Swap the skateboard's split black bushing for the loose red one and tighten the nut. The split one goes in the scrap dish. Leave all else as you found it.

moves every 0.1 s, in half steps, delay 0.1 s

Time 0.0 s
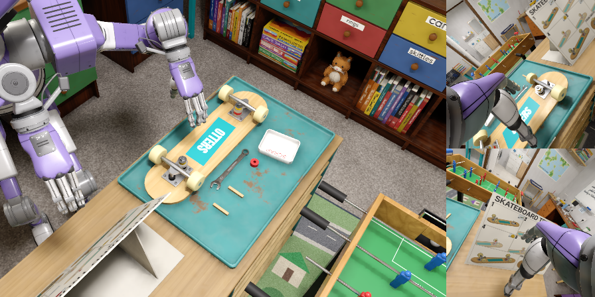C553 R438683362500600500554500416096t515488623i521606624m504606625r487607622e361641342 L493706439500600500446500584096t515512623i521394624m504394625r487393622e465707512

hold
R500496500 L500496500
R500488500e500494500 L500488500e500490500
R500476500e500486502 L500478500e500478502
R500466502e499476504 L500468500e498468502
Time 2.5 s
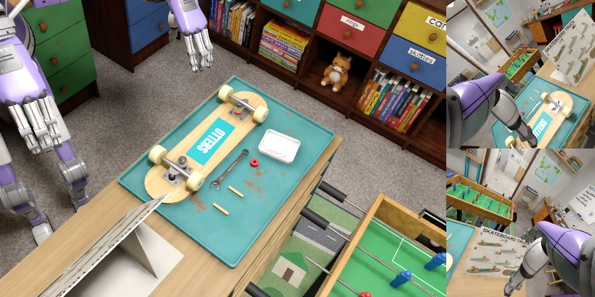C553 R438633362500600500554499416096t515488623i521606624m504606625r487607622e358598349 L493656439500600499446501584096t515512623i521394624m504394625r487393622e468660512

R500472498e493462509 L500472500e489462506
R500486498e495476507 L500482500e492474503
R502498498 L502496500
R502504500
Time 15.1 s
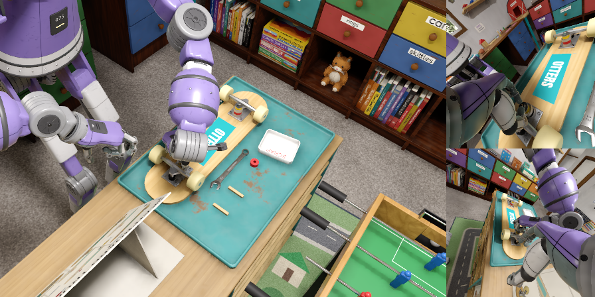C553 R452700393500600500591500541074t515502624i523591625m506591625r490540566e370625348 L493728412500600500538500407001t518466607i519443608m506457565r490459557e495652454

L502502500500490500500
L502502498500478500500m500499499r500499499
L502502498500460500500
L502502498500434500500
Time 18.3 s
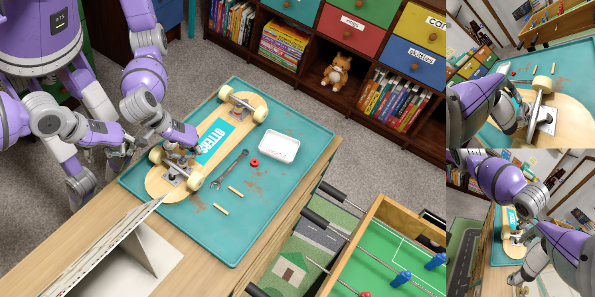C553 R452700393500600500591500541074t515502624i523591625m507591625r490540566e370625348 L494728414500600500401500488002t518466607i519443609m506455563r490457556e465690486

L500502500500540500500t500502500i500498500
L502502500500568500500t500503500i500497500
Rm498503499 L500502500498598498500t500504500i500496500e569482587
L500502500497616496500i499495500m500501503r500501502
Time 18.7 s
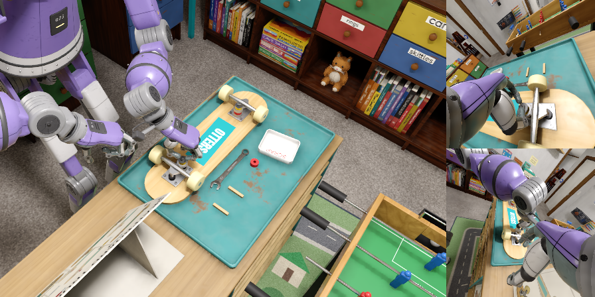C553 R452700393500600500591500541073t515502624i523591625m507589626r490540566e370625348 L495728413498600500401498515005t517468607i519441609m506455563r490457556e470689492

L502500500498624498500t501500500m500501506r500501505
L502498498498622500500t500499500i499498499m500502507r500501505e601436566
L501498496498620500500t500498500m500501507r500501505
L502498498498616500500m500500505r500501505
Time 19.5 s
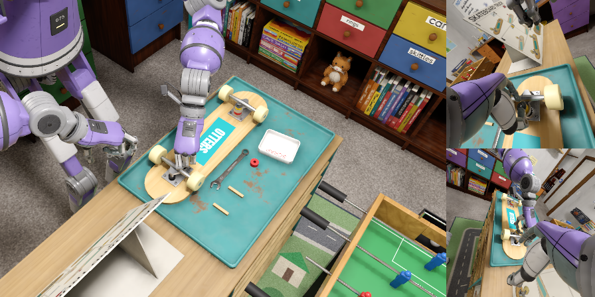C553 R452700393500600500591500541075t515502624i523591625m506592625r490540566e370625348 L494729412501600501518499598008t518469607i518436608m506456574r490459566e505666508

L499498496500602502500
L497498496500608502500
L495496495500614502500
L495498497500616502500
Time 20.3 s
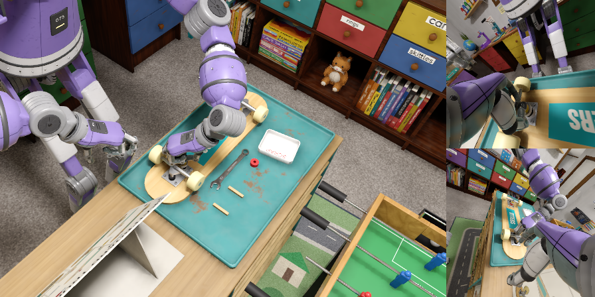C553 R452700393500600500591500541075t515502624i523591625m506592625r490540566e370625348 L494729412500600500599500487007t518469607i518437608m506456574r490459566e504657472

L498496502502620498500
L496498503502622498500
L500498502502590498500
L500500502502546500500
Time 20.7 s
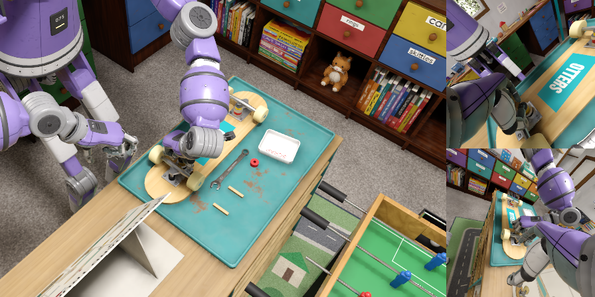C553 R452700393500600500591500541075t515502624i523591625m506592625r490540566e370625348 L493728412500600499556500417007t518469607i518437608m506456574r490459566e496653455

hold
L500500500
hold
hold
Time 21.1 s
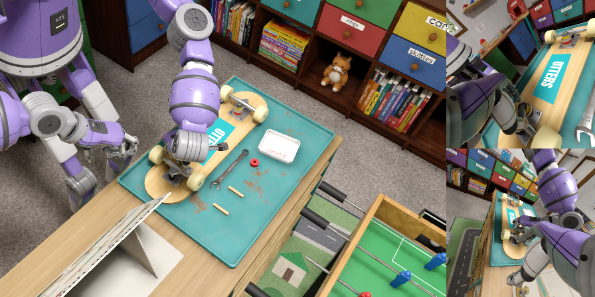C553 R452700393500600500591500541075t515502624i523591625m506592625r490540566e370625348 L493728412500600500538500407007t518469607i518437608m506456574r490459566e495652454

Lt500497500i500503500
L500500500500498500500t500496500i500505500
L500500500500492500500t500496500i500505500
L500500500500484500500t500497500i501505500e502494500
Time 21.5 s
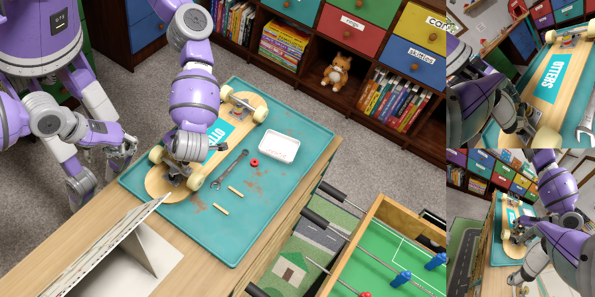C553 R452700393500600500591500541075t515502624i523591625m506592625r490540566e370625348 L493728412500600500539500408003t518466607i518440608m506456574r490459566e495652453

L500500500500468500500t500502499i501505500
L502500500500448500500t500501499i500501500
L502502498500420500500t500498498i500503498m500500499r500500499
L503502495500398500500t500496498i500504497m500500497r500500497
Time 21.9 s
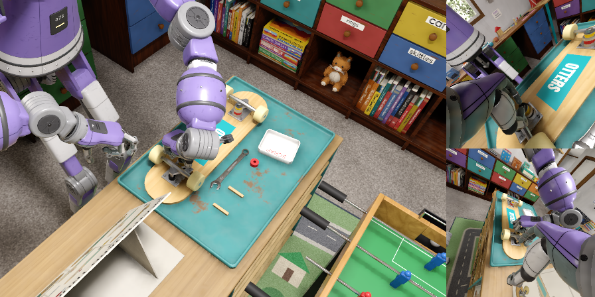C553 R452700393500600500591500541075t515502624i523591625m506592625r490540566e370625348 L493728412500600500563500422003t517467606i519443609m506456574r490459566e496652455

L504502497500384500500t501495498i501506497e547520582
L504500499500384500500t501494498m500500497r500500497
L506500499498382500500i501507496m500500497r500500497
L506500501498380500500t501493497i502508496m500500497
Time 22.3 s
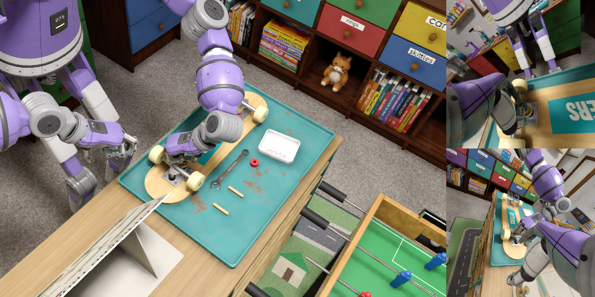C553 R452700393500600500591500541075t515502624i523591625m506592625r490540566e370625348 L493728411500600501600500492002t518466606i518443608m506456571r490459563e504656469

L507502503498382500500t501492496i502509495m500500497r500500497e522516618
L505502503500384500500m500500497
L505502505500390500500t500492496m500500497r500499497
L503502506498398500500
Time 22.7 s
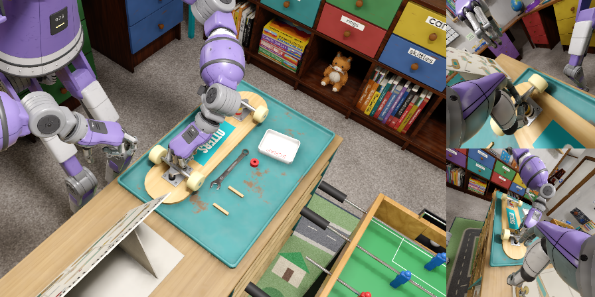C553 R452700393500600500591500541075t515502624i523591625m506592625r490540566e370625348 L494728411501600501574499567001t518466606i519442608m506456567r490459559e509659492

L501502506498404500500m500500497r500499498e484522571
L499502506498408500500
L499502506498406500500m500499498r500499498
L497502505500396500500
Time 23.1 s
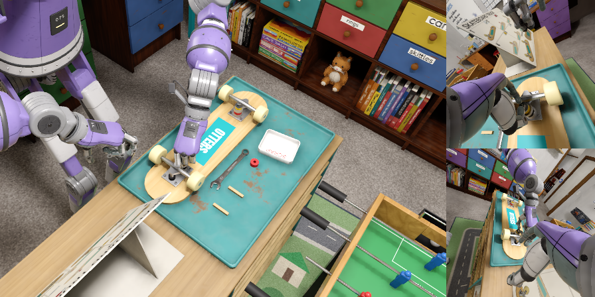C553 R452700393500600500591500541075t515502624i523591625m506592625r490540566e370625348 L495728412500600501515499599001t518466606i519442608m506456564r490458557e506664507

L497502505500388500500
L497502505498382498500
L497502505500378498500
L496502503500380498500e402566436
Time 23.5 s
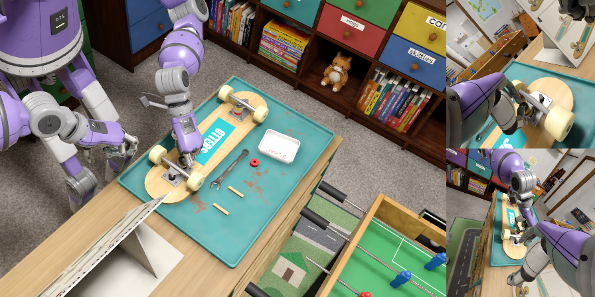C553 R452700393500600500591500541075t515502624i523591625m506592625r490540566e370625348 L495728413499600500441500581002t518466606i519442608m506455563r490457556e491678509

L496502503502378498500
L494500501502380498500e411536402
L494500501502386498500
L494500501502428498500
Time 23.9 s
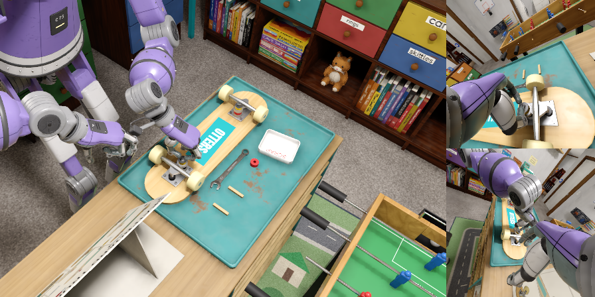C553 R452700393500600500591500540074t515502624i523591625m505591625r490540566e370625348 L495728413499600499401499510002t517466606i519443608m506455563r490457556e472689494

Rm502502500
hold
hold
L500502498502504500500t501494497i501506497
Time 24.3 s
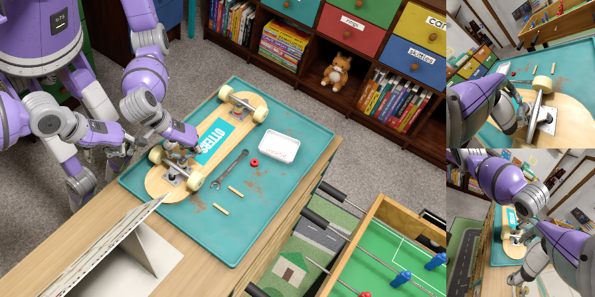C553 R452700393500600500591500541074t515502624i523591625m507592625r490540566e370625348 L494728414500600499401500488002t518466606i519443608m506455563r490457556e466690486

L500502498500510500500t500498499i500502499
L500500498500530500500t500501500i500499500
L502502498500552500500t500502500e537494547
Rm498501500 L502502498500582500500t500503500i500497500
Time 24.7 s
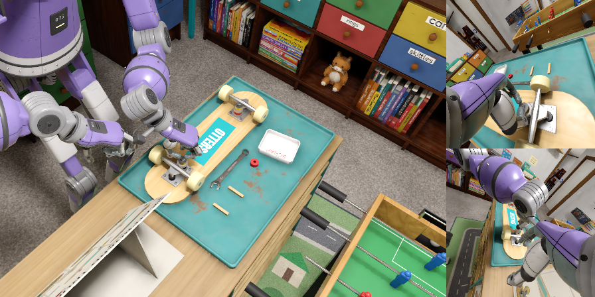C553 R451700394500600500591500541073t515502624i523591625m508590625r490540566e370625348 L495728413499600500400499500003t517467607i519443608m506455563r490457556e467690488

L500502500499608496500i500497500
L502500500497620496500t500502500i499495500m500501503r500501503e590458592
L502498498498622498500m500501505r500502505
L502500498498620500500t501500500m500500506r500501505
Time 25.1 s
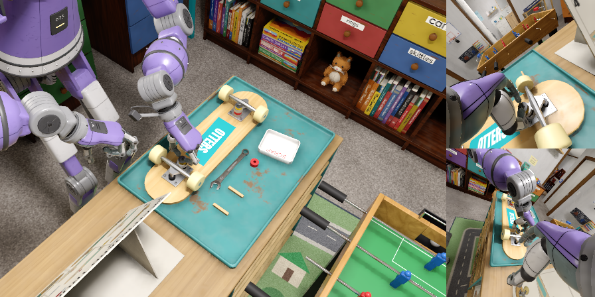C553 R452700393500600500591500541074t515502624i523591625m506591625r490540566e370625348 L495728413500600501426499567008t517470607i518438608m506456565r490458557e481685503

L501498496498620500500t500499500m500500506r500501506
L502498498498612502500m500500505r500501505
L502496498498606502500m500501504r500501504
L502498498498600502500
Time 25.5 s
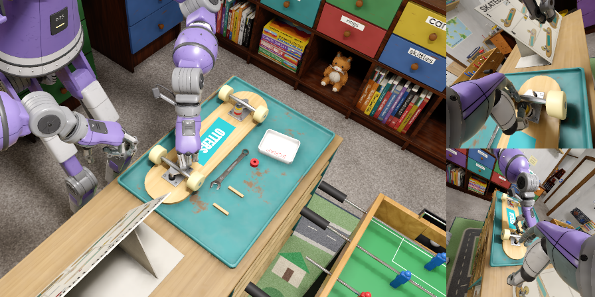C553 R452700393500600500591500541074t515502624i523591625m506591625r490540566e370625348 L494729412500600501498499600008t518469607i518437608m506456572r490460564e500671510

L502498498498596502500r500500501
L501498496500598502500m500500501
L497498496500604502500
L497496494498612502500
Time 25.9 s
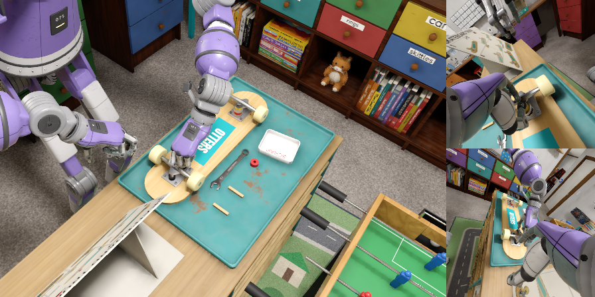C553 R452700393500600500591500541074t515502624i523591625m506591625r490540566e370625348 L495729412501600501562499579007t517469607i518437608m506457574r490460566e509660501

L495496497498616502500
L495498497500618500500
L494498499502620500500
L494498501502620500500e466472380
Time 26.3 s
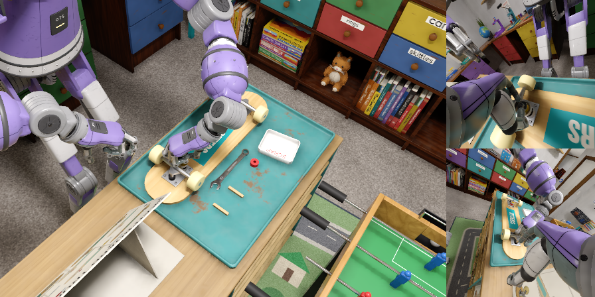C553 R452700393500600500591500541074t515502624i523591625m506591625r490540566e370625348 L494729412500600499600500510007t517469607i518436608m506457574r490460566e507658481

L496498501502622500500
L498498502502620500500
L498498502502622500500
L498498502502614498500
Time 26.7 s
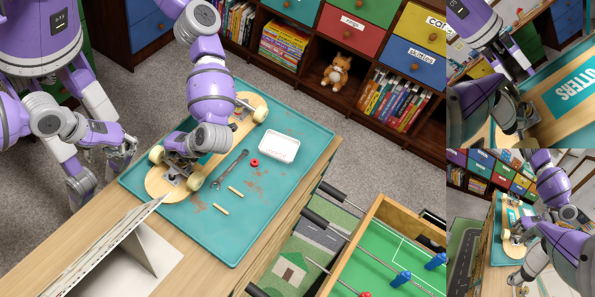C553 R452700393500600500591500541074t515502624i523591625m506591625r490540566e370625348 L493728412499600500574500432007t517469607i518436608m506457574r490460566e499654460

L498498500502576498500e486486472
L500498500
hold
L500500500500500500500
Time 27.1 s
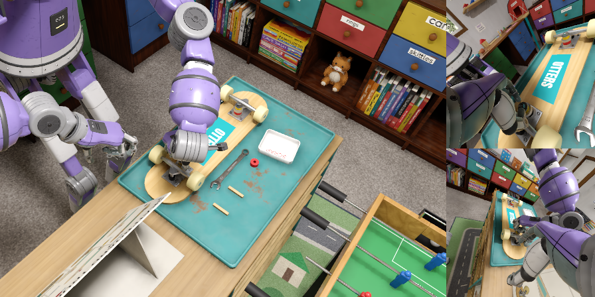C553 R452700393500600500591500541074t515502624i523591625m506591625r490540566e370626348 L493728412500600500538500407007t517469607i518436608m506457574r490460566e495651453

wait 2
Lt500498500i500503500
L500500500500498500500t500495500i500506500
L500500500500492500500
L500500500500484500500i501506500
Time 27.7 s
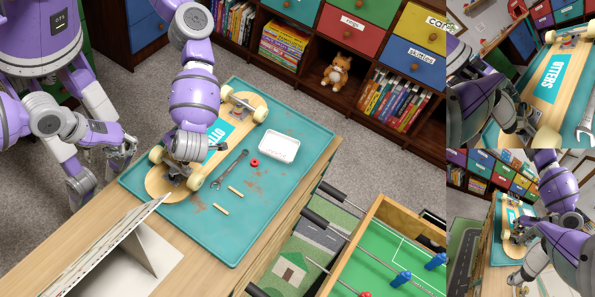C553 R452700393500600500591500541074t515502624i523591625m506591625r490540566e370626348 L493728412500600500539500408003t517466607i518440609m506457574r490460566e495651453

L500500500500468500500t500503499
L502500500500448500500t501500498i501503498
L502500498500420500500t501498498i501504497m500500498r500499498
L503502495500396500500t501496499i501505497m500500497r500500497e533512556
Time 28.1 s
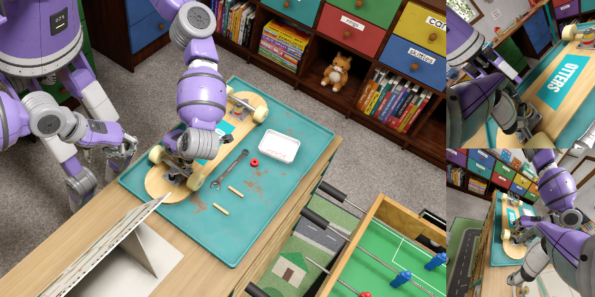C553 R452700393500600500591500541074t515502624i523591625m506591625r490540566e370626348 L493728412500600500563500422002t518467606i519443609m506457574r490460566e496652455

L504500497500386500500t500496499i501506497m500500497
L506500499498384500500t500495498i501507497m500500497r500500497
L506502499498380500500i501507496m500500497r500500497
L506502499498382500500t500493497i501508496m500500497e531518617
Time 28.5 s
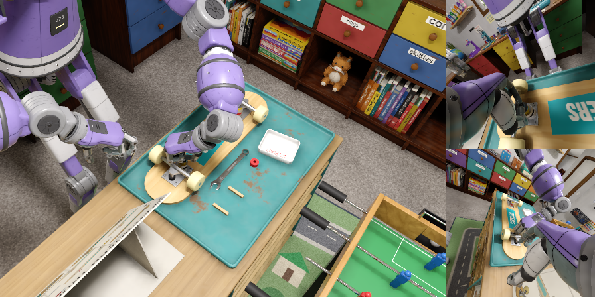C553 R452700393500600500591500541074t515502624i523591625m506591625r490540566e370625348 L493728412501600500600499492001t518466606i519443608m506457570r490460562e504656470

L506502501500382500500i501509496m500500497r500500497
L507502503498382500500t500492496m500500497
L507502503498392500500
L505502503498398500500i502509495m500500497r500499498
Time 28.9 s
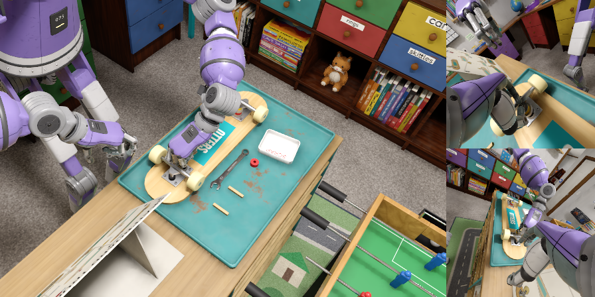C553 R452700393500600500591500541074t515502624i523591625m506591625r490540566e370625348 L494728412501600501574499567001t518466606i518442609m506457566r490460558e509659492

L505502503498404500500e488518567
L503502506498408500500
L501502506498408500500m500499499r500499499
L499502504500402500500
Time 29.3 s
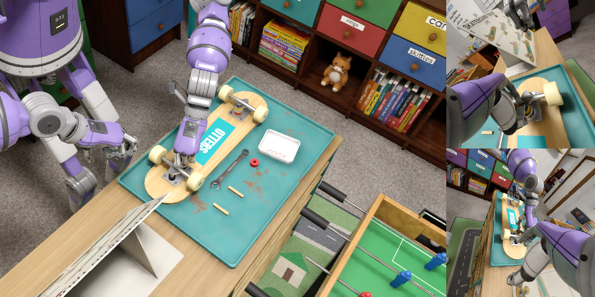C553 R452700393500600500591500541074t515502624i523591625m506591625r490540566e370625348 L495728412500600500516500599001t518466606i519442609m507457564r490459557e507663506

L499502504500390500500
L499502504500382498500
L499502504500380498500
L499500504500380498500
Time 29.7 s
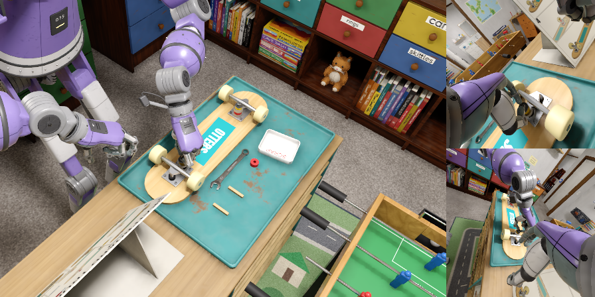C553 R452700393500600500591500541074t515502624i523591625m506591625r490540566e370625348 L495728413499600500442499582002t518466606i519443609m506456563r490458556e493677509

L497500505500380498500e407552421
L496500503502380498500
L496500501502384498500
L496500501502424498500e451508430
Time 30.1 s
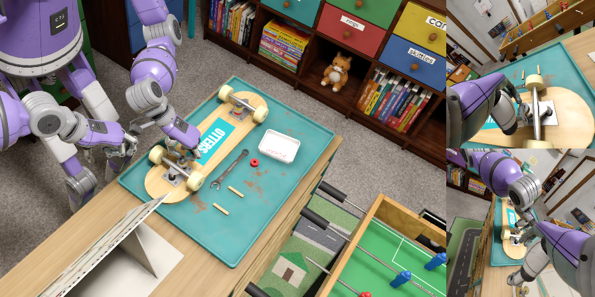C553 R452700393500600500591500541074t515502624i523591625m505591625r490540566e370625348 L495728413499600499401499512002t518466606i519443609m506456563r490458556e474688495

Rm502502500
hold
L498500500502498500500
hold
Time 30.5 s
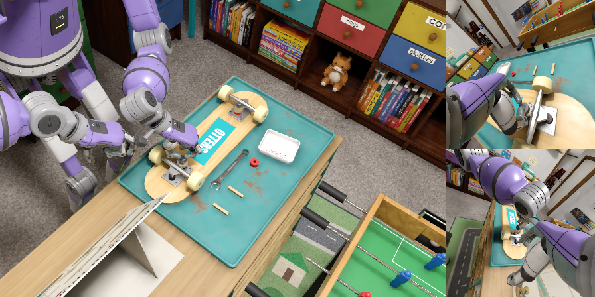C553 R452700393500600500591500541074t515502624i523591625m507591625r490540566e370625348 L494728413500600499401500488002t518466606i519443609m506456563r490458556e468689486

hold
L500500500500506500500t501494497i501507496r500499500
L500500500500512500500t500498499i500503499
L500500500500530500500t500501500i500499500r500501500
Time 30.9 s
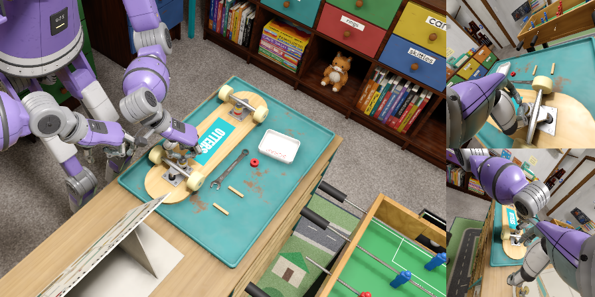C553 R452700393500600500591500541074t515502624i523591625m507592625r490540566e370625348 L494728414500600500401500490002t518466606i519443609m506456563r490457556e468689486

L502502498500550500500r500501500
Rm499501500 L502502498500582500500t500502500i500497500e555486571
L502502498499606496500t500503500i500497500
L502500500497618496500t500503500i500495500m500500501e590456590
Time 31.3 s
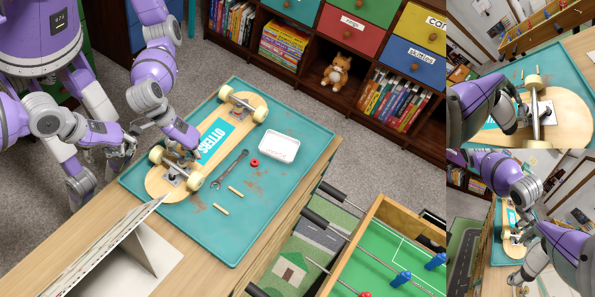C553 R452700393500600500591500541074t515502624i523591625m507591625r490540566e370625348 L495728413499600500405499531005t518468607i519441609m506456563r490458556e474688494

L502500500498622500500t500501500i499496500m500501505r500501504
L502500498500620502500m500501507r500501505
L502498498498620502500m500501507r500500507
L502498498498612502500i500500499m500500506r500501506e588416507
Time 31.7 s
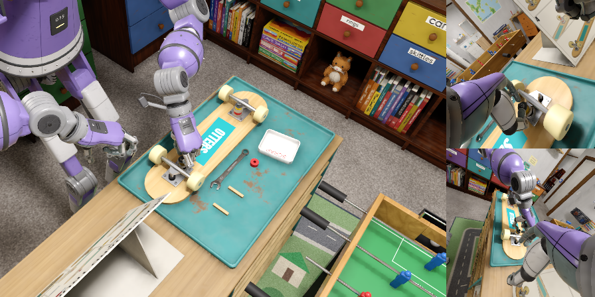C553 R452700393500600500591500541074t515502624i523591625m506591625r490540566e370625348 L495728413500600501460499592008t518470607i518437609m506457569r490459560e492678509

L502498498498604502500
L504498497498596502500
L503498495498594502500r500500501
L501498496498594502500
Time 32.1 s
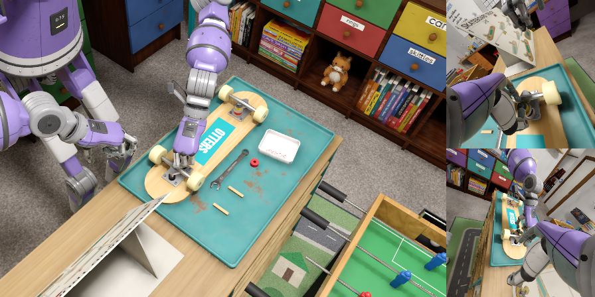C553 R452700393500600500591500541074t515502624i523591625m506591625r490540566e370625348 L495728412501600501532499595008t518470607i518437608m506457574r490460565e507662507

L497498496500600502500
L497498496500610502500m500500501
L495496497500614502500
L495498497500616502500
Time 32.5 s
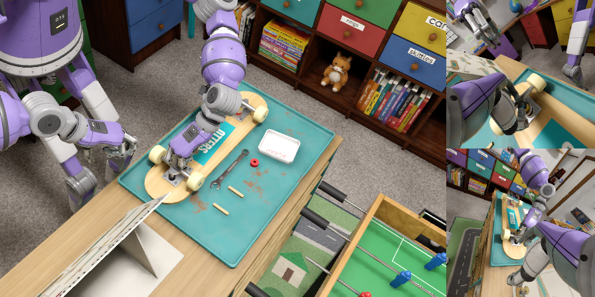C553 R452700393500600500591500541074t515502624i523591625m506591625r490540566e370625348 L495728412500600500587500550008t518470607i518437608m507457574r490460566e510658492

L496498499502618500500
L496498501502620500500
L496498501502620500500
L496498503502620500500e455474404
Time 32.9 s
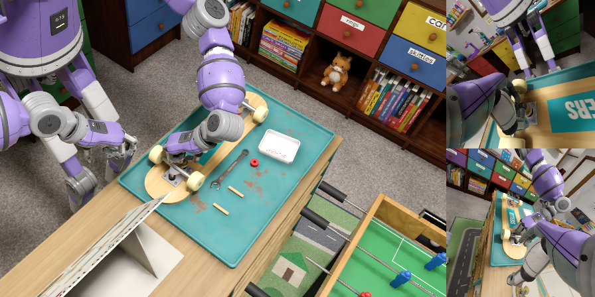C553 R452700393500600500591500541074t515502624i523591625m506591625r490540566e370625348 L494728412500600499595500470008t518470607i518437608m507457574r490460566e504655470

L496498503502622498500
L500498502502616498500
L500498502502576498500
L500498500502532498500
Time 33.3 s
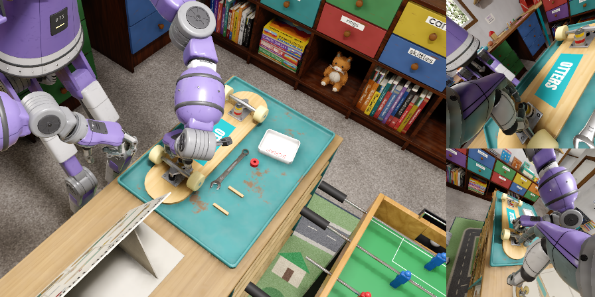C553 R452700393500600500591500541074t515502624i523591625m506591625r490540566e370625348 L493728412499600500543500410008t518470607i518437608m507457574r490460566e496651455

hold
hold
Lt500498500i500502500
L500500500500498500500t499495500i500505500
L500500500500494500500
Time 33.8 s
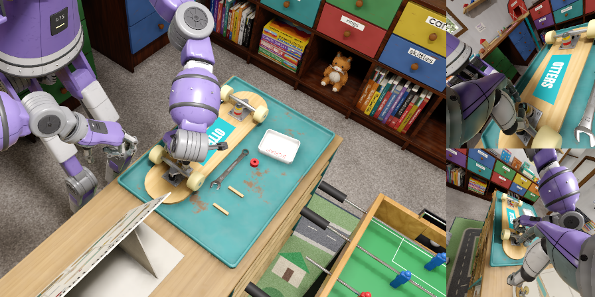C553 R452700393500600500591500541074t515502624i523591625m506591625r490540566e370625348 L493728412500600500538500408007t518469607i518437608m507457574r490460566e495651453

L502500500500486500500t500497500i501505500
L500502500500468500500t501503500i501505500
L500502500500448500500i500502500
L502502498500418500500t500499498i500502498m500500499e523506533
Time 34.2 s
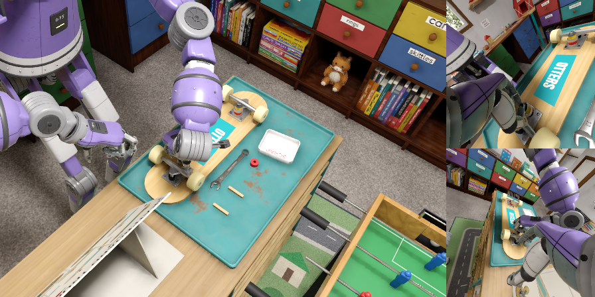C553 R452700393500600500591500541074t515502624i523591625m506591625r490540566e370625348 L493728412500600500548500412002t517466607i519442608m507457574r490460566e496651454

L503500495500396500500t500495497i500504497m500500497r500500497
L506500497500384500500t500492496i501507496
L504500497498380500500t501494497m500500497r500500497
L506500499498380500500t501493497i502509496m500500497r500500497e541520613
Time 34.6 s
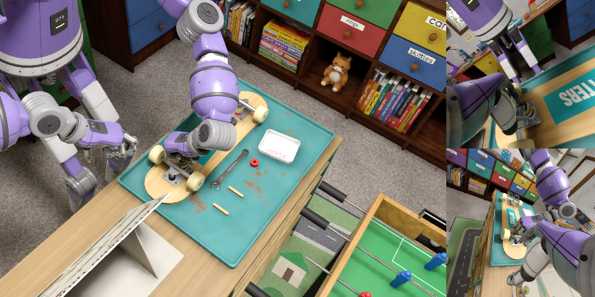C553 R452700393500600500591500541074t515502624i523591625m506591625r490540566e370625348 L493728412501600501592500461002t518466606i518442608m507457572r490460563e502654464

L506500499498380500500t500493497m500500497
L506500501498380500500m500500497r500500497
L507500503498384500500m500500497r500500497e517510613
L505502505498390502500
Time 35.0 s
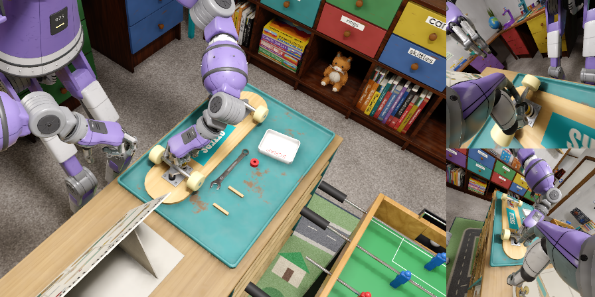C553 R452700393500600500591500541074t515502624i523591625m506591625r490540566e370625348 L494728411501600501590499543001t518466606i519442608m507457568r490460560e509658487

L503502506498394502500m500500497r500499498e491522586
L501502506500398500500e473540575
L499502506500402500500
L499502506498402500500m500499498r500499499
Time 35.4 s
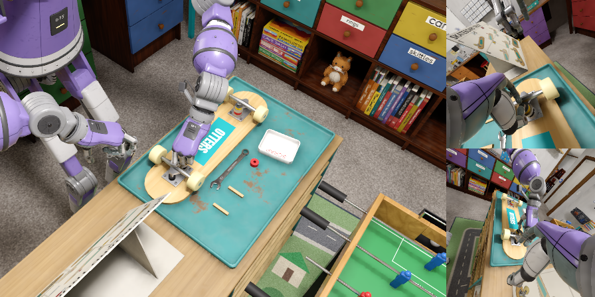C553 R452700393500600500591500541074t515502624i523591625m506591625r490540566e370625348 L495728412500600501537499593001t518465606i519442608m507457565r490459557e507662505

L499502504498394500500
L499502504500386498500
L497500505500382498500m500499499r499499499
L497500505500378498500
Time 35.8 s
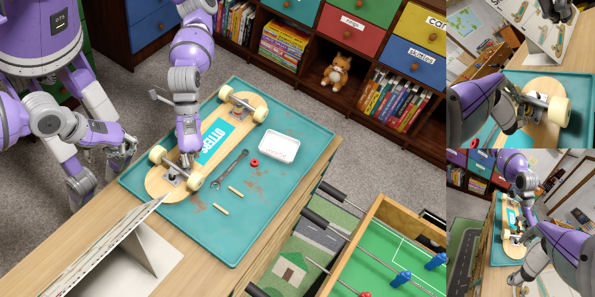C553 R452700393500600500591500541074t515502624i523591625m506591625r490540566e370625348 L495728413499600500465499594002t518466606i519442608m507456563r490458557e495675510

L496500503500380498500
L496500503502382498500e408544414
L496500501502382498500
L496500501502396498500
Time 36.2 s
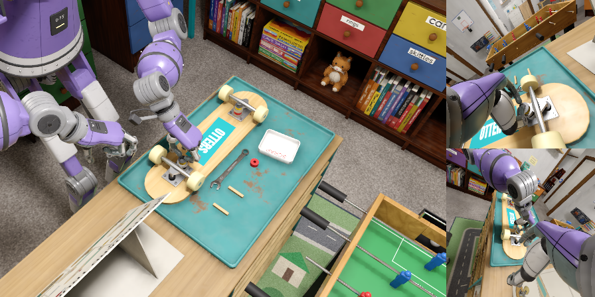C553 R452700393500600500591500541074t515502624i523591625m506591625r490540566e370625348 L495728413499600499406499535002t518466606i519443608m507455562r489457556e475688498

L496500499502438498500
L498500498504474497500
hold
hold
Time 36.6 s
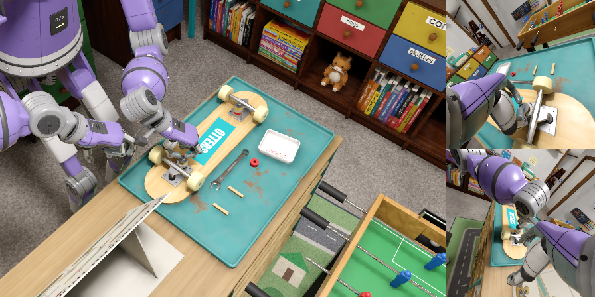C553 R452700393500600500591500541074t515502624i523591625m506591625r490540566e370625348 L494728414500600499401500487002t517466606i519443608m507455562r489457556e465690486

L500500498500506500500t501495498i500505497
L500500498500512500500t500499499i500501499
L500500498500530500500t500501500i500499500e524498527
L502500498500550500500t500502500i500498500
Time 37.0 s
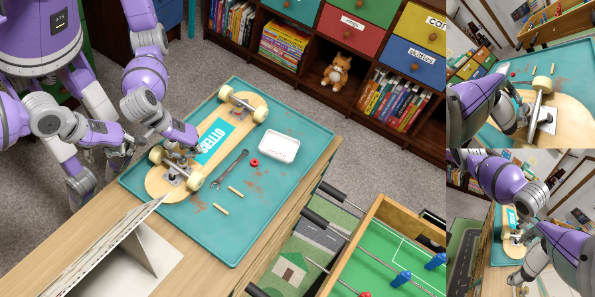C553 R452700393500600500591500541074t515502624i523591625m506591625r490540566e370625348 L494728414500600500400500491002t517466606i518443608m507455562r489457556e466690487

L502502500500580500500t500503500i500497500
L502504500500606498500t500503500i500497500e576474590
L502502500499618496500t500502500i500496500m500501504r500501504
L504498497498620498500t501500500i499497500m500502507r500501505
